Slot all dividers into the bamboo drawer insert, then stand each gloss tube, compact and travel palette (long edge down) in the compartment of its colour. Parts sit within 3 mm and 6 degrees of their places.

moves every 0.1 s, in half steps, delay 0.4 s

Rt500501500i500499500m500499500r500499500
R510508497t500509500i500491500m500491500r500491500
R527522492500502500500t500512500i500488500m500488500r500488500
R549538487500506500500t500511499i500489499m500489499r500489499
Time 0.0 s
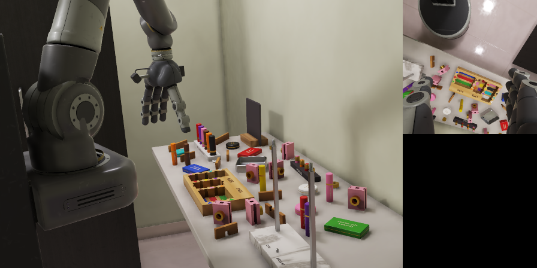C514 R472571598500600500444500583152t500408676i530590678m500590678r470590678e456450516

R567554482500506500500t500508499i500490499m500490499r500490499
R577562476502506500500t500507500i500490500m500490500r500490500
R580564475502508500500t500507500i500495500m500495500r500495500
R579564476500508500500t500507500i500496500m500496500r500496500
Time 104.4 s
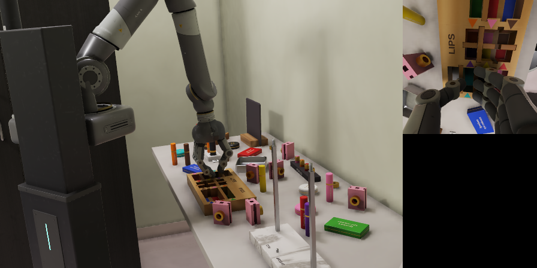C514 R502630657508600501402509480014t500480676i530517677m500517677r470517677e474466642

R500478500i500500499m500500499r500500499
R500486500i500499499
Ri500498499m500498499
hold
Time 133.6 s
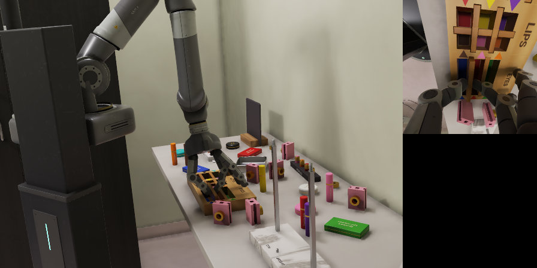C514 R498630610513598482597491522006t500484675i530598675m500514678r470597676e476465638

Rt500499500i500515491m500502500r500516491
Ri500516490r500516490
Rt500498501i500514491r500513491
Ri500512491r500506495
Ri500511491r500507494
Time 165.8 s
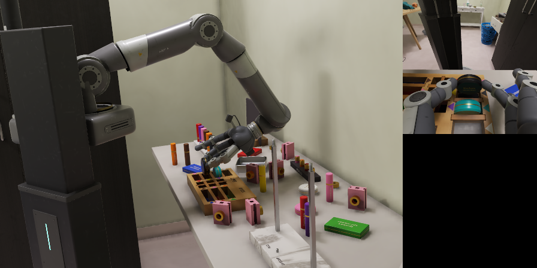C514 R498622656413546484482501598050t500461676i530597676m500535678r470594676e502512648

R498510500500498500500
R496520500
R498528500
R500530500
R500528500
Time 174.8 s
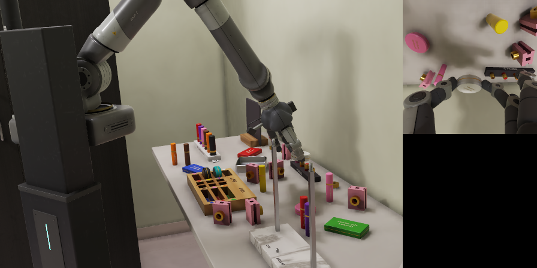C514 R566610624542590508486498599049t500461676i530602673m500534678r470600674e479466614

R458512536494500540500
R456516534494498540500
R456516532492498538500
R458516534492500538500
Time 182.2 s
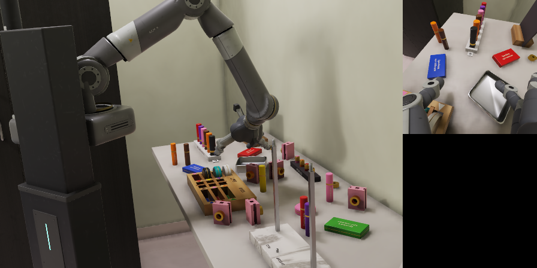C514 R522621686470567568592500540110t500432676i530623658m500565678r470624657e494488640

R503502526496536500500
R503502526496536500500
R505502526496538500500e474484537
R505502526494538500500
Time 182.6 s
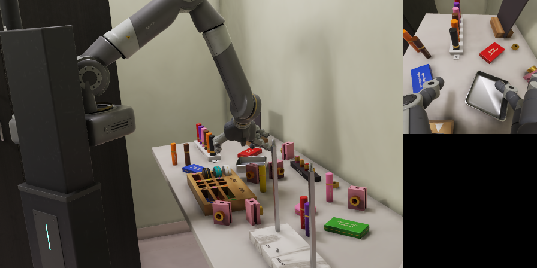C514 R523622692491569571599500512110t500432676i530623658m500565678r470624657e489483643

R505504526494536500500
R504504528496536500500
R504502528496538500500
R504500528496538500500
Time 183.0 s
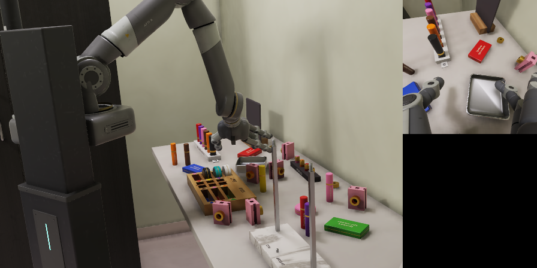C514 R524622697511572569599500484110t500432676i530623658m500566678r470624657e484479649

R502502528496536502500
R504502528496536502500
R506502530496538502500
R506502532496538502500e436506570
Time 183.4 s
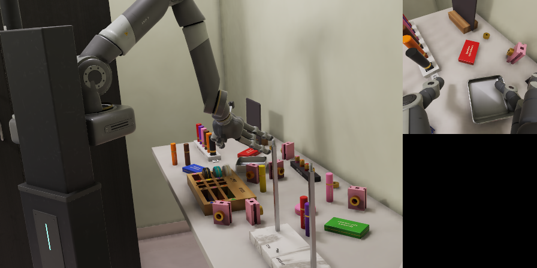C514 R526623703529574560590500456110t500432676i530623658m500566678r470624657e477477659

R506502530496536502500e425514580
R505502526496532502500e424518576
R505502524496530502500e424522570
R507502524498530502500e412532575
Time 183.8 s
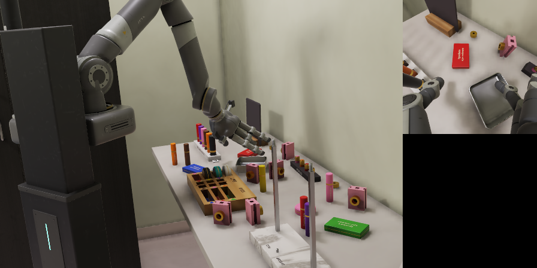C514 R527624709543577548574500433110t500432676i530623658m500566678r470624657e468476671

R506502528498532500500e403542577
R506500530496534502500e410544565
R508500533498536502500e425542550
R508500531498536502500e448536535
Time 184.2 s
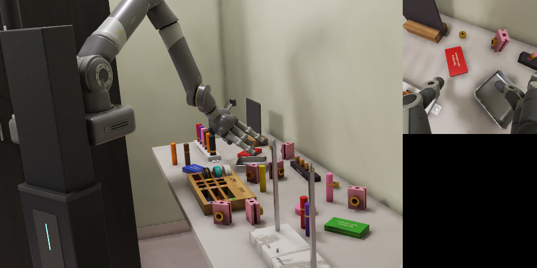C514 R528625714551579533555500416110t500432676i530623658m500566678r470624657e452480686

R508502531498536502500
R507502526498532502500
R503502514498518502500
hold
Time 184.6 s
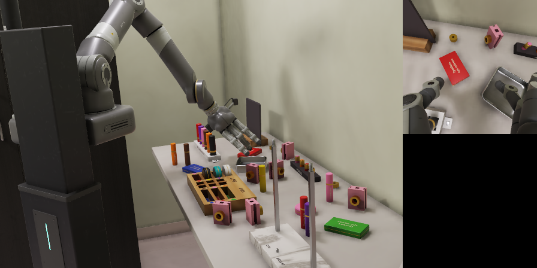C514 R529625720556581518531500405110t500432676i530623658m500566678r470624657e435488699

hold
R500500500
R500500504500504500500
R503502514500520502500
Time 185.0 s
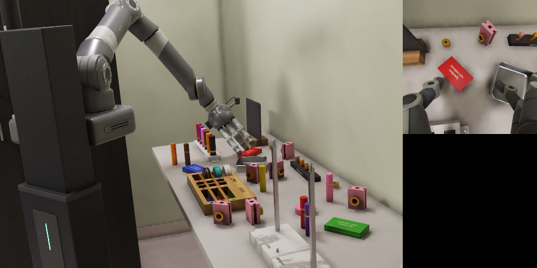C514 R530626725557582505510499401110t500432676i530623658m500566678r470624657e431492703

R507504526500532504500
R508504529500536504500
R508504527500536504500
R508502527502536504500
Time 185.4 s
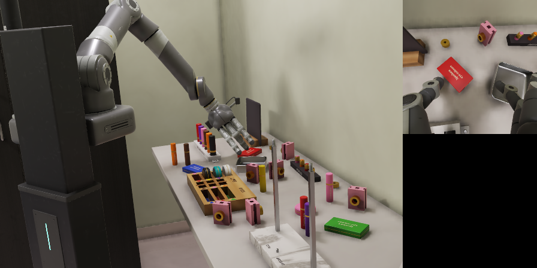C514 R530626725557582504508499400110t500432676i530623658m500566678r470624657e431492703

R508502529502536506500
R508504529502536506500
R508504527502536504500
R508504527502536504500
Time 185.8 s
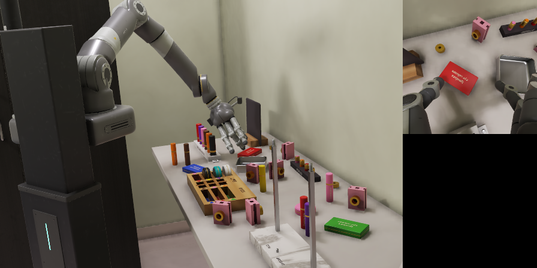C514 R532626730554583491485499401110t500432676i530623658m500566678r470624657e438496703

R509510523502532504500e567546482
R507524514502520502500e553546489
R504532506500510500500e528538496
R500520502500504500500e512520499
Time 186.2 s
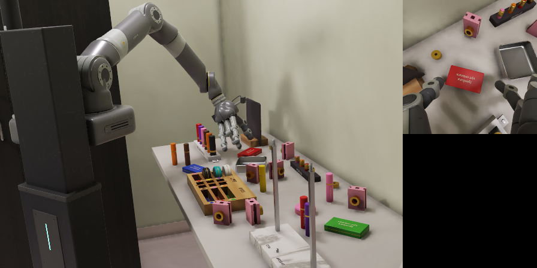C514 R533627736546586477458499409110t500432676i530623658m500566678r470624657e452501700

R500506500
hold
hold
hold
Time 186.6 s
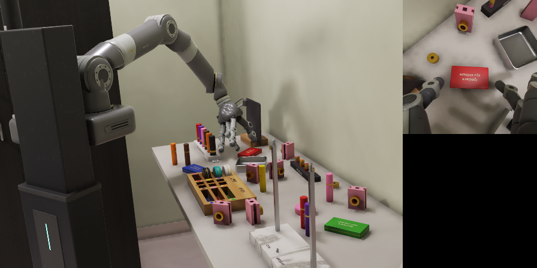C514 R535631740539587469440498420110t500432676i530623658m500566678r470624657e463511697

hold
hold
hold
hold
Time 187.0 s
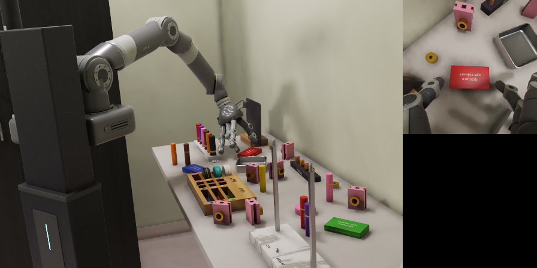C514 R535633740539587469439498421110t500432676i530623658m500566678r470624657e464512697

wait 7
R500478500e507484490
R498454500500496500500e513462477
R498428496500488500500e518436461
R496416492500480500500e521422449
R496432494500472500500e513428453
R494464492500466500500
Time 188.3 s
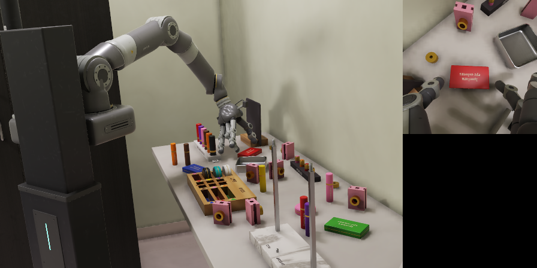C514 R534631740539587469439498420110t500432676i530623658m500566678r470624657e464510696

R492488492500464500500
R490496491500464500500
R492496492500464500500
R494498492500464502500
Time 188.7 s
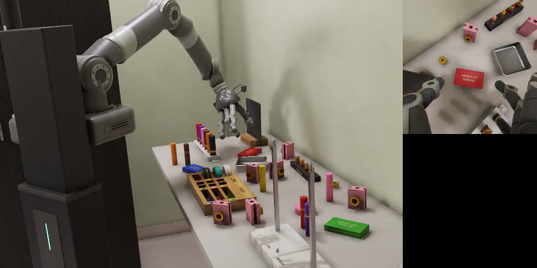C514 R534616739543587474449499414110t500432676i530623658m500566678r470624657e468495687

R494498492500464502500
R495498490500464500500
R492498492500464500500
R492498492500464500500
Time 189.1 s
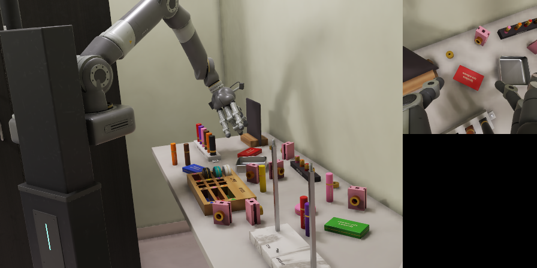C514 R532613737549586489479499402110t500432676i530623658m500566678r470624657e467486681

R494498492502464500500
R495498490502464500500
R495498490500464500500
R495498490500464500500
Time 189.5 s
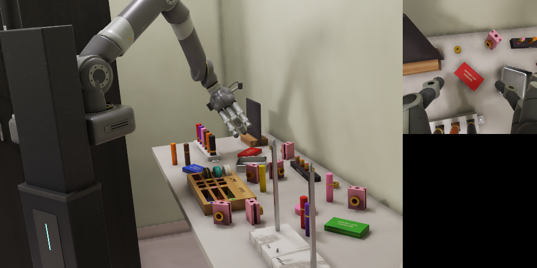C514 R531613736550587502508498400110t500432676i530623658m500566678r470624657e467480675

R494498492500464500500
R496498492500464500500
R494498492500464502500
R496498492500464502500
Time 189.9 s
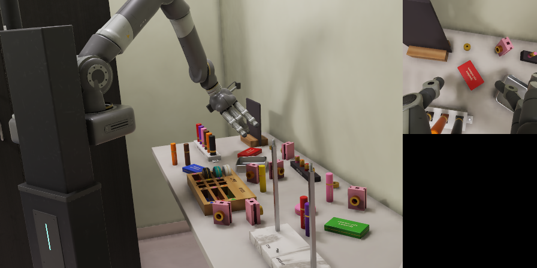C514 R529613734547587517536498407110t500432676i530623658m500566678r470624657e468475669

R496498492502462500500
R496498492502462500500
R497498490500464500500
R494498492500464500500
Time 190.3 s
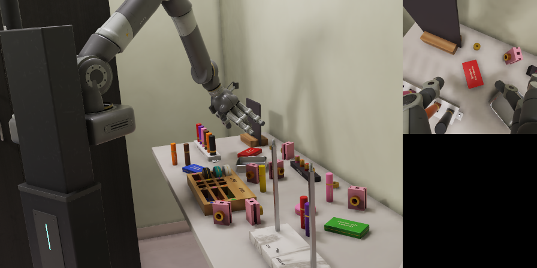C514 R528612733541587529561498420110t500432676i530623658m500566678r470624657e470472663

R494500494500464502500
R496500492500464502500
R496498494502464500500
R496498492502464500500
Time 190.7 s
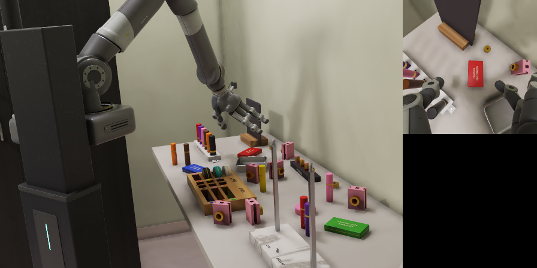C514 R527612731532587539579498439110t500432676i530623658m500566678r470624657e474471656

R498498492500464500500
R496498494500464500500
R494498494500464502500
R498498492500464502500
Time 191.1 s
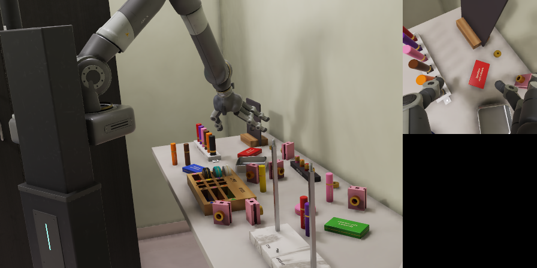C514 R525611730518587547594498467110t500432676i530623658m500566678r470624657e476471653

R498498494500464500500
R496498494500462500500
R494498494500462500500
R496498494500464500500
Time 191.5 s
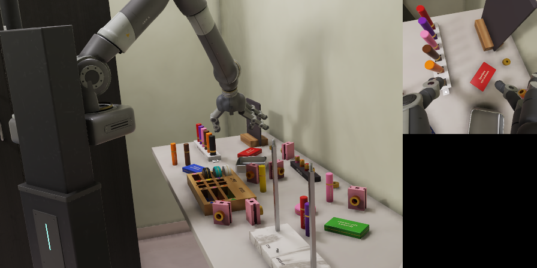C514 R524611728504587550600498495110t500432676i530623658m500566678r470624657e478473651

R496498496500464502500
R496500496500464502500
R496498494500464500500
R496498494500464500500
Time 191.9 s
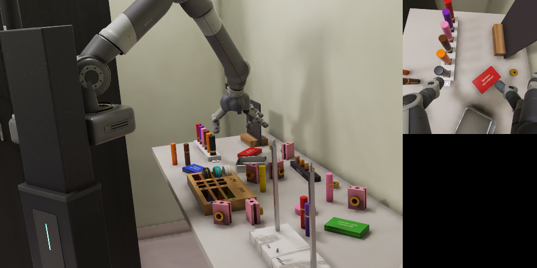C514 R523611727491587549598498521110t500432676i530623658m500566678r470624657e481476650

R496498496500464500500
R496500496500464500500
R494498496500464500500
R494498496500464500500
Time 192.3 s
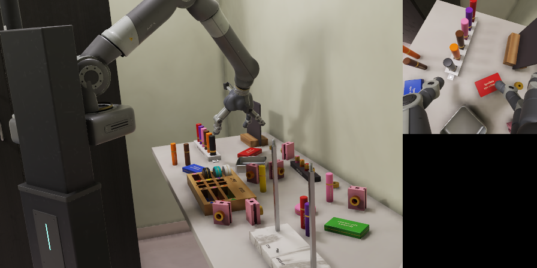C514 R522610725476587544586498551110t500432676i530623658m500566678r470624657e485480650

R494498498500462500500
R496498498500466500500
R496500498498480502500
hold
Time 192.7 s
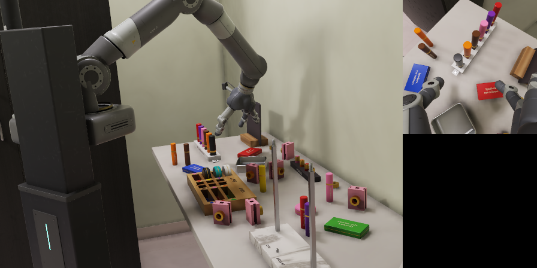C514 R521610724465587536569498573110t500432676i530623658m500566678r470624657e488485652

R500500500500500500500
hold
R500500498500498500500
R498500498500484500500
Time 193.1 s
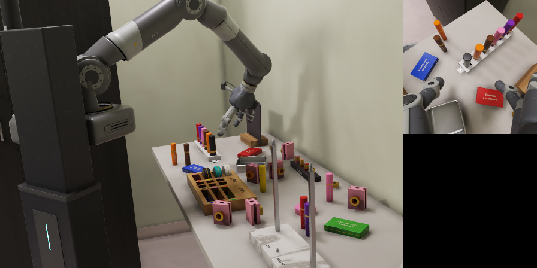C514 R519609723457587526549498587110t500432676i530623658m500566678r470624657e489489654

R496498498500470500500
R494498498500464500500
R494498496500462500500
R494498496500462500500
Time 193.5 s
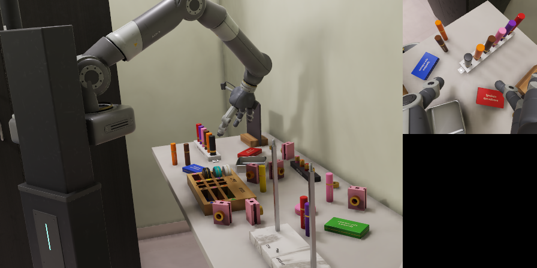C514 R519609723457587526549498587110t500432676i530623658m500566678r470624657e489489654

R494498498500464500500
R492500498498464500500
R494498496498464500500
R494498498500464500500
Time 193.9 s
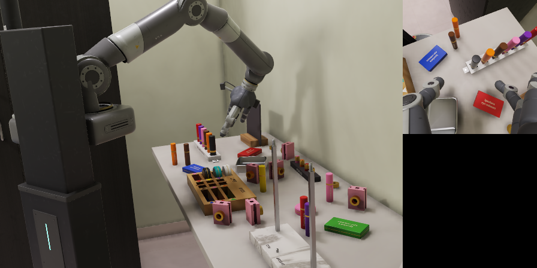C514 R518609722452587514524498597110t500432676i530623658m500566678r470624657e490494658

R496498498500462500500
R496498500500462500500
R498498502498464500500
R498498502498464500500
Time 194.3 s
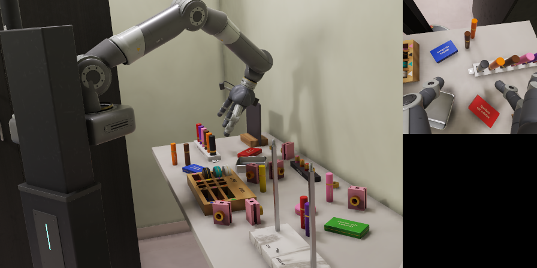C514 R517609721450587500496498600110t500432676i530623658m500566678r470624657e490498662

R500500504500464500500
R500500504500464500500
R502498504500462500500
R504498506500462498500
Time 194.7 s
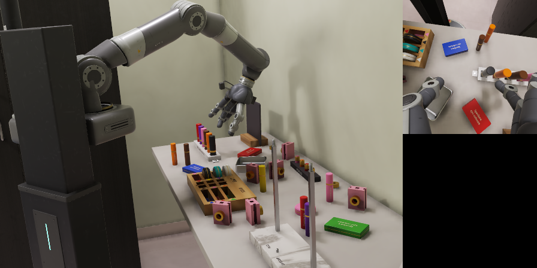C514 R516608720452587485467498594110t500432676i530623658m500566678r470624657e489502668

R506498508498464498500
R505498510498464500500
R505500510500464500500
R507498510500464500500
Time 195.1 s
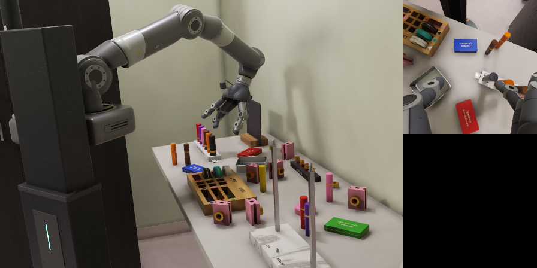C514 R516608721457587474445498583110t500432676i530623658m500566678r470624657e486505673

R507498510500462500500
R509498515500462498500
R511498515498464498500
R511498515498464500500
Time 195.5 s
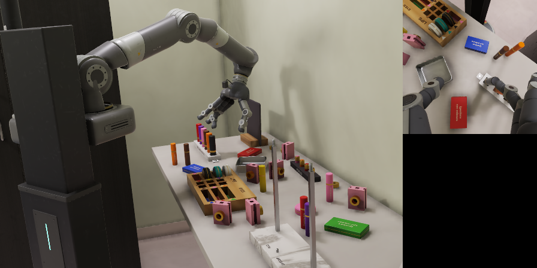C514 R518608722467587463423498564110t500432676i530623658m500566678r470624657e483508679

R511498515500464500500
R513498515500464498500
R511498515500464498500
R511498515500462500500
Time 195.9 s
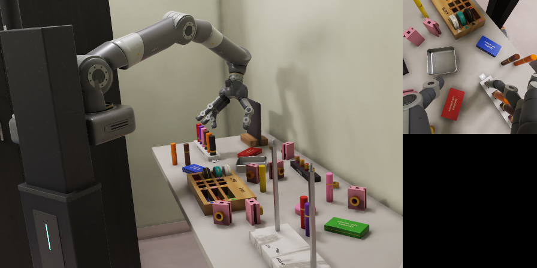C514 R520607725479587455408498539110t500432676i530623658m500566678r470624657e479510684

R511498515500462500500
R511498513500464498500
R511498513500464498500
R513498513500464500500
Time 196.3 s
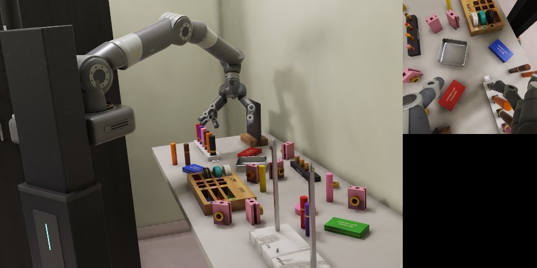C514 R524607729494587451400498508110t500432676i530623658m500566678r470624657e476510687

R513496515502464500500
R511498515500464500500
R511498513500464500500
R511498513500462500500
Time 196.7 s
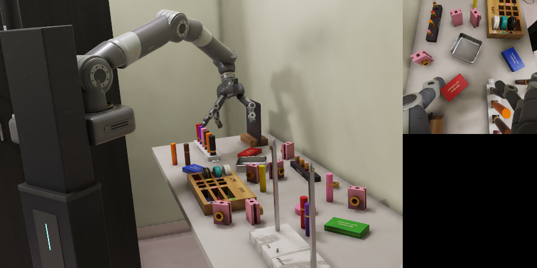C514 R527607732509587451402499479110t500432676i530623658m500566678r470624657e473507688

R513502511500464498500
R511514513502466498500
R511528513502466500500
R509552511500470500500e512514495
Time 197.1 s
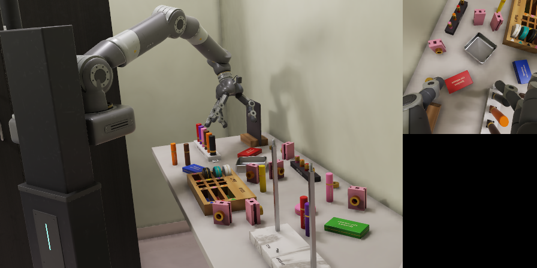C514 R530606735522587455412498453110t500432676i530623658m500566678r470624657e471503688

R508572508500474500500
R506580504500482500500
R504578502502490500500
R502566502
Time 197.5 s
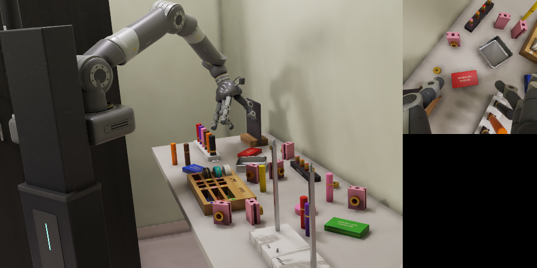C514 R533609738534587464428499430110t500432676i530623658m500566678r470624657e471500687

R502550500
R500526500
hold
hold
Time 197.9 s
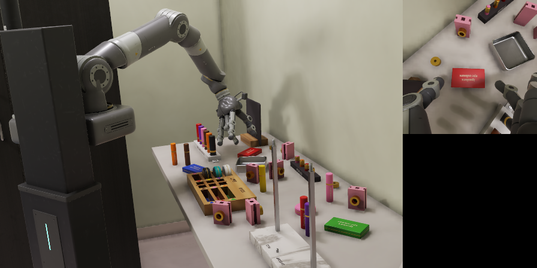C514 R534626739538587469439498421110t500432676i530623658m500566678r470624657e474508688

hold
hold
hold
hold
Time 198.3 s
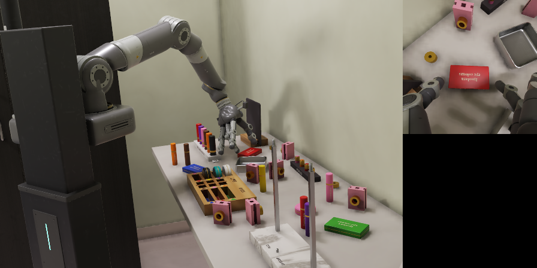C514 R534633739539587469439499420110t500432676i530623658m500566678r470624657e474513689

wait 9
R500512500
R502524500498498498500
R502530500
R500526500
R500514500
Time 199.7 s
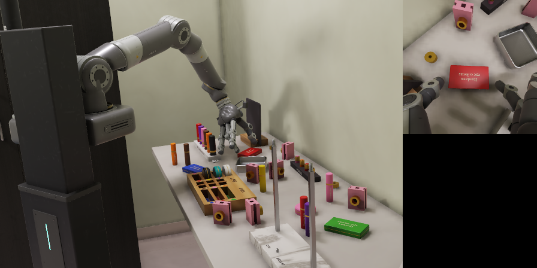C514 R534633739539587469439499420110t500432676i530623658m500566678r470624657e475513689

hold
hold
Rt500508500m500496500
Rt500509500m500489500
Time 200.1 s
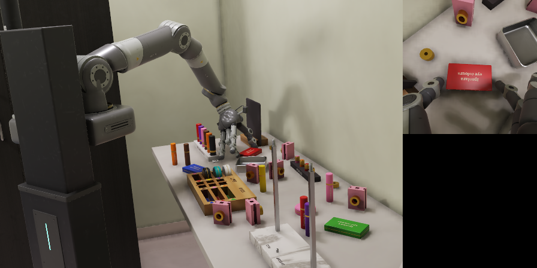C514 R535639739540586469440499420110t500432676i530623658m500566678r470624657e474517691

Rt500508500
Rt500503500m500495500
Rt500500501i500501499m500496500
Rt500508501i500498501m500485500r500496503
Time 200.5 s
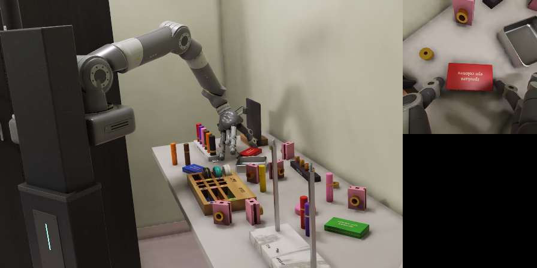C514 R535639739540586469440499420109t500433676i530623658m500565678r470624657e474517691

Rt500516501i500495504m500474498r500493506
Rt500519500i500492506m500471497r500493506
Rt500522499i500493505m500469496r500492506
Rt500522498i500495503r500492506
Ri500499501r500492506
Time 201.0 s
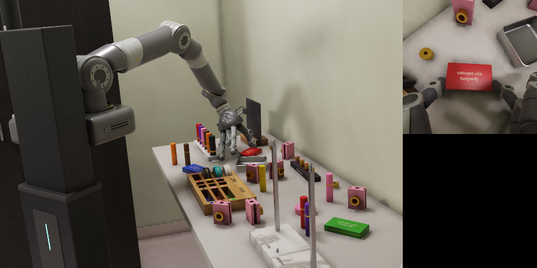C514 R534639739540586469440499420095t500437676i530620661m500556678r470622659e474517691

Rt500521499i500501499r500492505
Rt500520499m500470496r500492505
R500498500t500518499m500472496r500492505
R502480500i500503498m500473497r500492505
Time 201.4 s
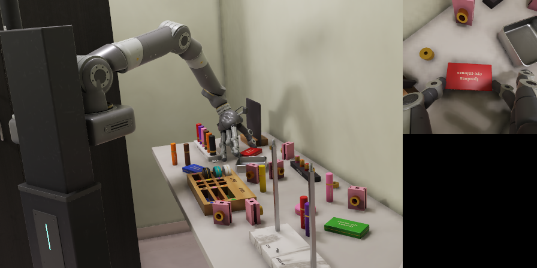C514 R535639739540586469440499420093t500439676i530606671m500555678r470614666e474517691

R502456500500502500500t500517500m500474497r500492505
R500426498502504500500r500493504
R498404494502508502500e499436476
R499400486504518504500e504440472
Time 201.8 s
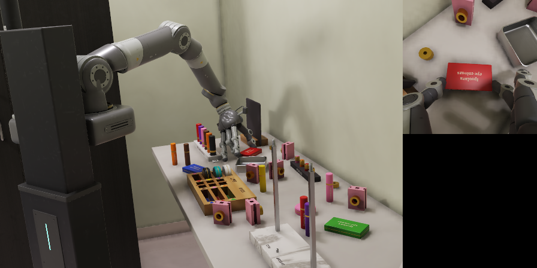C514 R534638739539586469440498420094t500438676i530603673m500555678r470608670e474517691

R497412478504528506500m500475497r500498501e504450472
R497438474506534506500r500498501
R496464472508536506500
R496484472508536508500
